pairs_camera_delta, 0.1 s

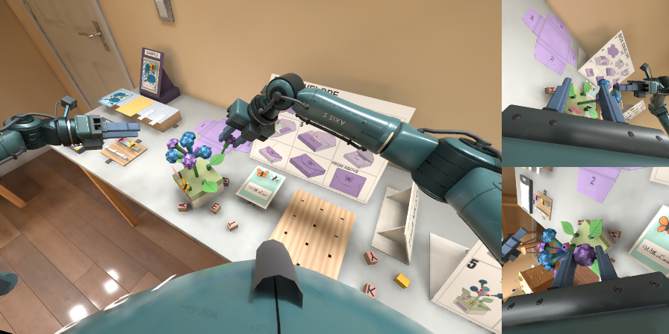R -57 -72 567, -60 37 71, 80 31 52, 33. L -322 -101 585, 82 -12 56, 54 -16 -83, 46. Base. Head 5 48. Camera 573, 0 -67 -74

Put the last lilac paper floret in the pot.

R: position x=-38 y=-26 z=+9 rotation rx=-5.5 ry=+0.1 rz=+6.0 grip=-2 | L: position x=+0 y=+0 z=+0 rotation rx=+0.0 ry=+0.0 rz=+0.0
